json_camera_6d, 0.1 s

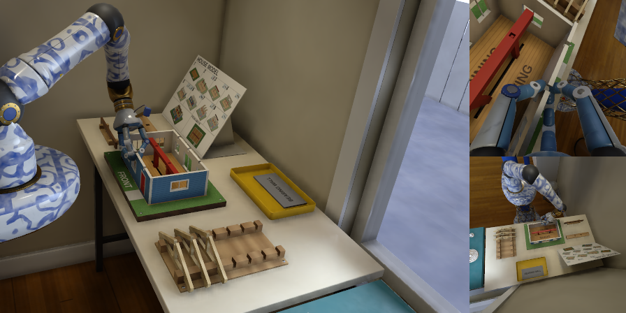R -308 0 1410, 24 96 -14, -87 15 -47, 3, tips 0 -12 146, 5 6 143, -5 6 144. Base. Camera 764, 13 -88 -46
{"arm": {"position": [-0.308, 0.000, 1.410], "rotation": [0.427, -0.240, -0.872, -0.871, 0.150, -0.468], "gripper": 0.003, "thumb": [0.000, -0.012, 0.146], "index": [0.005, 0.006, 0.143], "middle": [-0.005, 0.006, 0.144]}, "base": [0.000, 0.000, 0.000]}

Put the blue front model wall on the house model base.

{"arm": {"position": [-0.311, 0.003, 1.413], "rotation": [0.422, -0.264, -0.867, -0.870, 0.150, -0.469], "gripper": 0.009, "thumb": [0.000, 0.008, 0.134], "index": [-0.012, -0.007, 0.129], "middle": [0.013, -0.008, 0.128]}, "base": [0.000, 0.000, 0.000]}
